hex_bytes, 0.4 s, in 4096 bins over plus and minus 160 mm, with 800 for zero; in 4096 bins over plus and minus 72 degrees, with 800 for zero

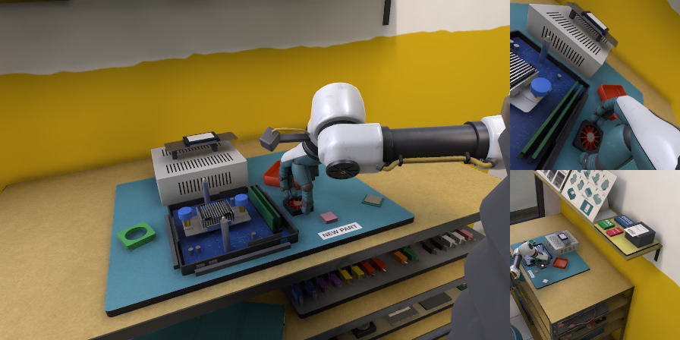R 63 323 545, 0 100 0, -34 0 94, 52, tips 15 12 124, 24 79 125, 6 79 125, -10 42 56, -22 42 51. Base. Camera 356, -3 42 91, 100 7 0

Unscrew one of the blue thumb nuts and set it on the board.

99D7FD5F27F67FD93073A8008008008008127FF8008008008087EF84380D7E0840800800800
